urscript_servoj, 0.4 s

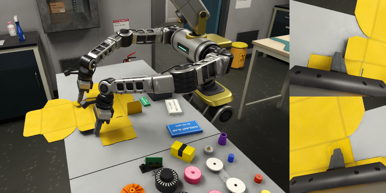R joints 94 8 -107 50 -90 65 45, 647 -73 25, 34 0 -94, 0 -100 0, 0. L joints 98 33 -109 76 -94 63 46, 607 200 22, 34 0 -94, 0 -100 0, 0. Torso joints 346. Base. Camera 659 970 623, -28 -81 -51, -94 34 -2
servoj([1.6461, 0.1354, -1.8699, 0.8746, -1.5689, 1.1426, 0.7798]) # right
rq_move(255) # right
servoj([1.7075, 0.5728, -1.9078, 1.3211, -1.6487, 1.0911, 0.8005]) # left
rq_move(255) # left
set_torso([0.346])
set_base([0.000, 0.000, 0.0000])

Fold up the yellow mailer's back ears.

servoj([1.6358, 0.1336, -1.8724, 0.8698, -1.5725, 1.1323, 0.7799]) # right
servoj([1.6739, 0.4239, -1.8598, 1.0405, -1.5775, 1.1223, 0.6534]) # left
set_base([0.000, 0.000, -0.0002])
